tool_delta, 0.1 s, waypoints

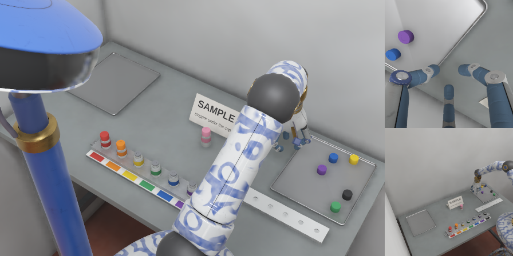R 264 1056 954, 9 99 6, -89 6 45, 35, tips 0 -26 147, 22 13 146, -22 13 146. Base. Camera 1134, 0 72 69, 100 0 0

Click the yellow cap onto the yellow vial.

R466430513500498489501t500500500i499500500m500500500 B500500500
